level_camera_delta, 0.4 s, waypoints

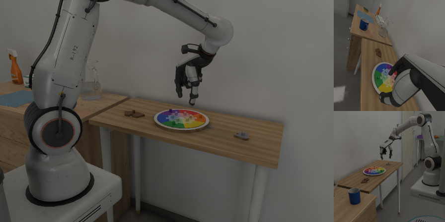R 83 306 986, -1 100 1, -46 -2 89, 46, tips 24 20 177, 21 113 178, 9 62 106, -14 57 93, -30 56 84. Base. Camera 469, 1 35 94, 100 -2 0

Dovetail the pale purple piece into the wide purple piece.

R505495470498510500500t498500500i500500500m500500500r500500500l500500499 B500500500
